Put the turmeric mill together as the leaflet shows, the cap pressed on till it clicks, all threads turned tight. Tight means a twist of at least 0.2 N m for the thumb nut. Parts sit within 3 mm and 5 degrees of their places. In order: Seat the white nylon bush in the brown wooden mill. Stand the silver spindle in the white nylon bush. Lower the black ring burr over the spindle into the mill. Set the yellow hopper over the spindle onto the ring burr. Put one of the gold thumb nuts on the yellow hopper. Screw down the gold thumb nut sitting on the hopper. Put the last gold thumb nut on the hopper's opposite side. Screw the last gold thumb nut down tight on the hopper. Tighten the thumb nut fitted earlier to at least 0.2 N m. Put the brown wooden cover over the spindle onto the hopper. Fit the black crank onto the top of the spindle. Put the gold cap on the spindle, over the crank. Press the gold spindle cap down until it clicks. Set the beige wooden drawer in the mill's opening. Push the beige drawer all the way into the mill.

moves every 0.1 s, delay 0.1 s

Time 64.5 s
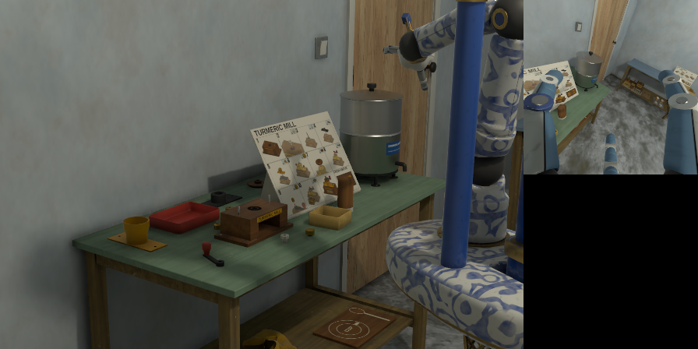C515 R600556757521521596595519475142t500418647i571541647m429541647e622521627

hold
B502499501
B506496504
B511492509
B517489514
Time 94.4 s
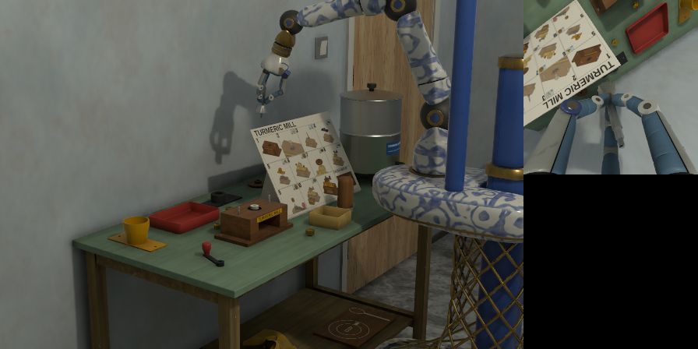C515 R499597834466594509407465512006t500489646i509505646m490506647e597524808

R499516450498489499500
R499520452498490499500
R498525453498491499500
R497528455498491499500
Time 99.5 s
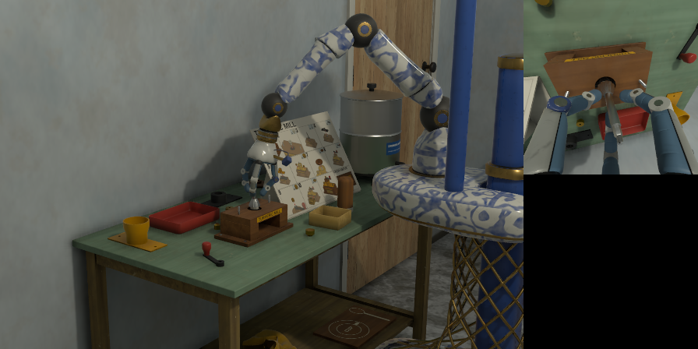C515 R493653777478597494407477470032t500476647i520512646m479512647e568541796

R500460500
R500455500500500501500
R501454500500500503500
R501460500500501505500
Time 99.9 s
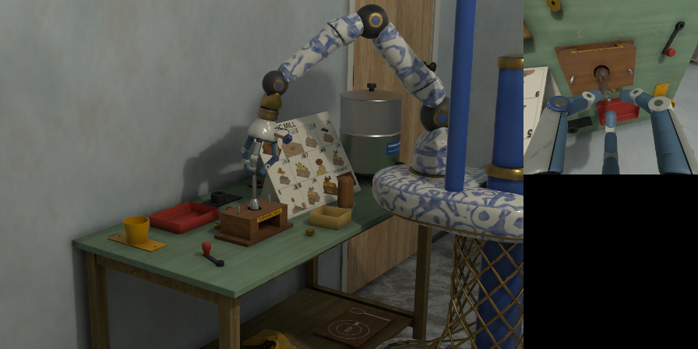C515 R493635777477597494408476469032t500476647i520512646m479512647e575535797

R500467500500501505500
R500478500500500503500
R500487500500500502500
R500493500
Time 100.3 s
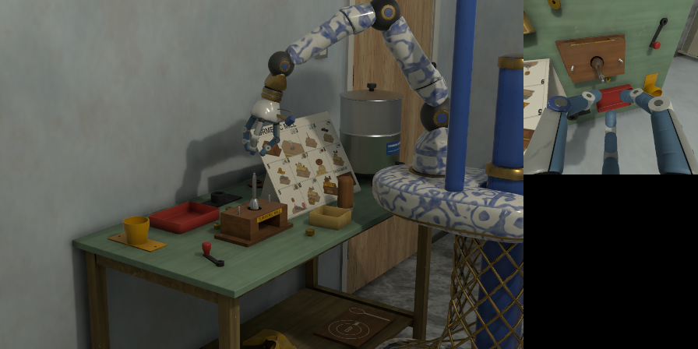C515 R493623777471595495409470470032t500476647i520512646m479512647e583529797

hold
hold
hold
B500501500
B500506500
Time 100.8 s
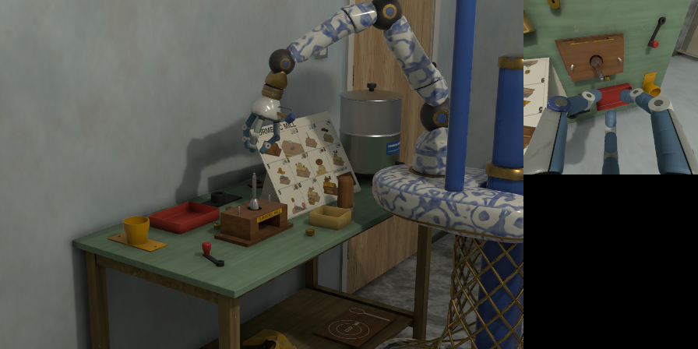C515 R493622777470595495409470470032t500476647i520512646m479512647e585529797

B501512500
B501518500
B502523500
B502529500
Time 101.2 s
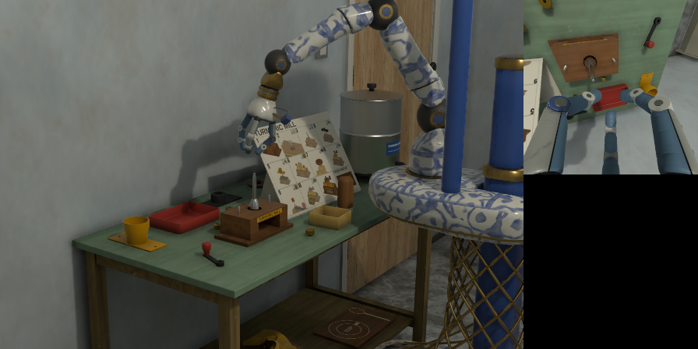C515 R490622772470595495409470470032t500476647i520512646m479512647e581529793

B502534500
B502538500
B503542500
B503545500
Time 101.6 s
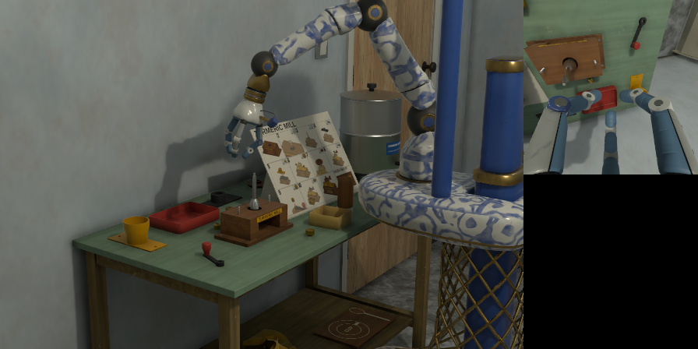C515 R480622760470595495409470470032t500476647i520512646m479512647e572529782

B503547500
B503549500
B503550500
B503550500
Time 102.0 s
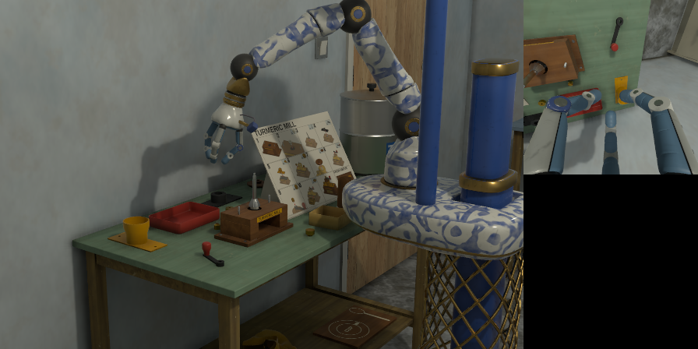C515 R466622744470595495409470470032t500476647i520512646m479512647e559529766

B503549500
B503549500
B503546500
B503543500
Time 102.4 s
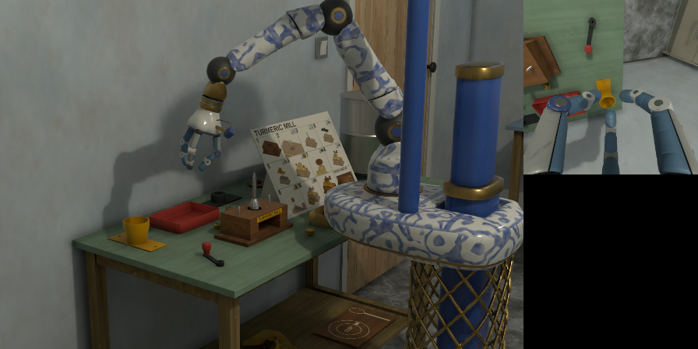C515 R452622728470595495409470470032t500476647i520512646m479512647e545529749

B503540500
B502536500
B502531500
B502526500
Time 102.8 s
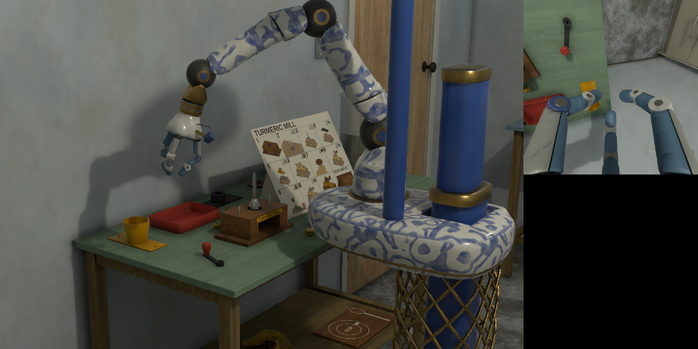C515 R441622715470595495409470470032t500476647i520512646m479512647e533529736

B502520500
B501514500
B500509501
hold
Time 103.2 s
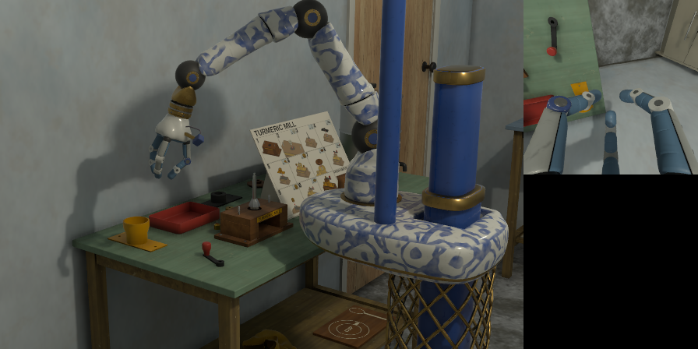C515 R435622709470595495409470470032t500476647i520512646m479512647e527529729

hold
hold
hold
hold
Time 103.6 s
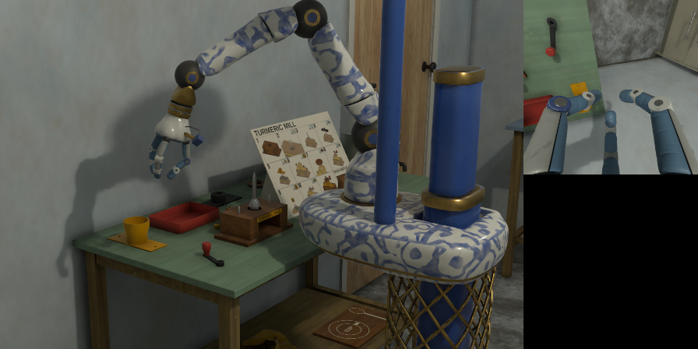C515 R435622708470595495409470470032t500476647i520512646m479512647e526529728

hold
R502502509t500499500i501501500m499500500
R504505519t500494500i506503500m494503500
R508507532501501499500t500488500i511506500m490506500
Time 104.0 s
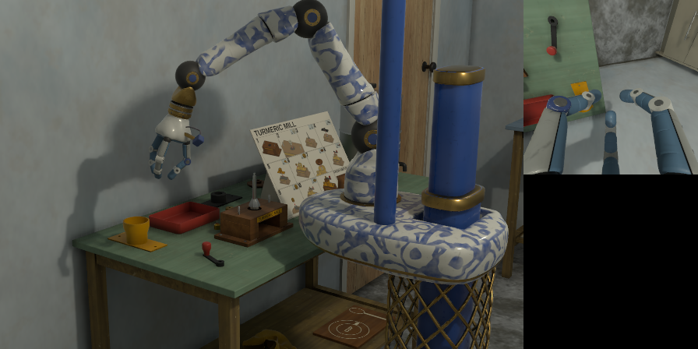C515 R436623711470595495409470470033t500475647i521512646m478512647e527529729

R511508543502501499500t500484500i514508500m487508500
R513508549503501500500t500489500m490506500
R514508551504502500500
R513508551505502501500
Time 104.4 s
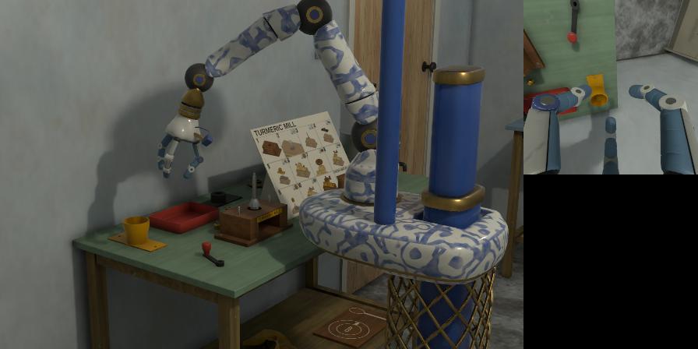C515 R441626730470595498409471471064t500459647i534520646m466520647e530527734

R511509551505502501500
R509511552505502501500
R507512551505503501500
R507513550505503501500
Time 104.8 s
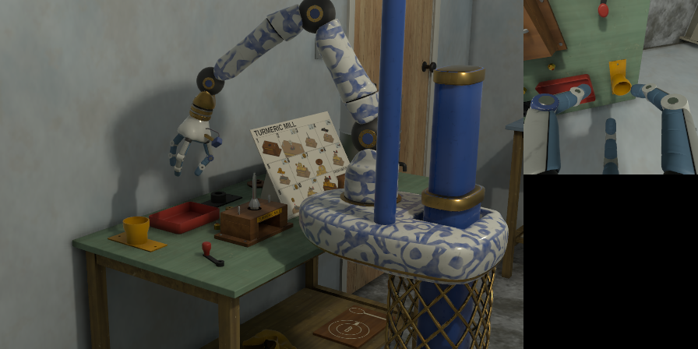C515 R445631752469595506409471471067t500459647i536521646m464521647e532527739

R508513551505502501500
R508513551505502500500
R508512551504502500500
R508513550504502499500
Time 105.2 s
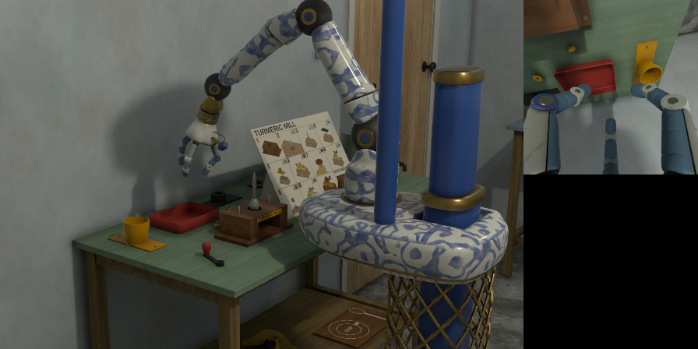C515 R448636775468594513408473472067t500459647i536521646m464521647e531529746

R508513551504503499500
R508513550503503498500
R508513550502502498500
R508514550502502497500
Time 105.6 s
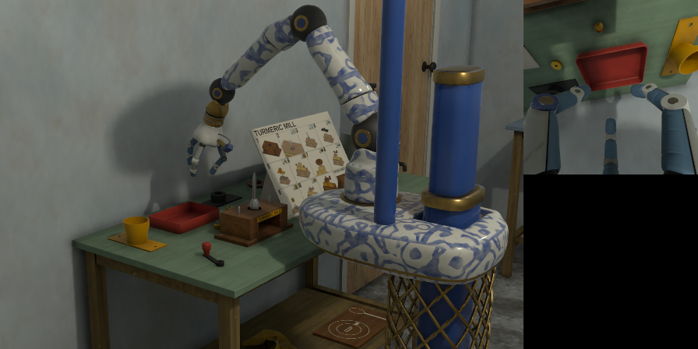C515 R452642797471594518406476475067t500459647i536521646m464521647e528534756

R508514550502502495500
R508514550501502494500
R508514549500502493500
R509516549500502492500
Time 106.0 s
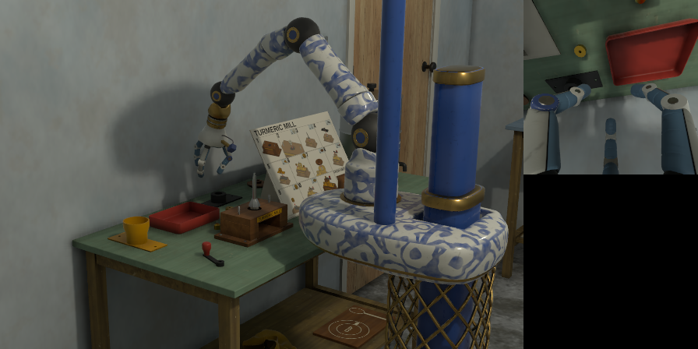C515 R456649819479596519404484477067t500459647i536521646m464521647e525542767

R509517549501502493500
R508518548501502494500
R508520545500502494500
R507522537501501495500
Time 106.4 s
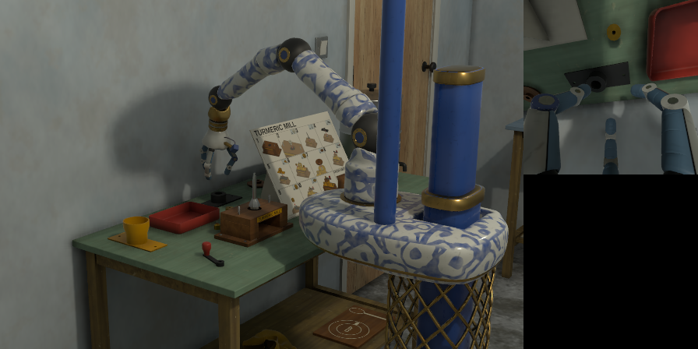C515 R460656841491598519402494480067t500459647i536521646m464521647e521557779

R505522527
R502517515
R501512505501501500500
R500507501
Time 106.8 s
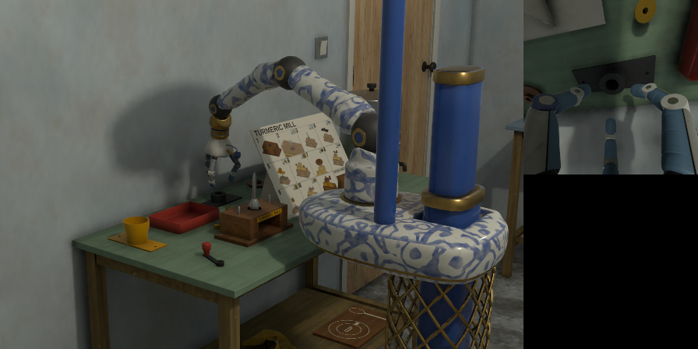C515 R462665851494598520402498481067t500459647i536521646m464521647e518570786

hold
hold
hold
hold
R500506500
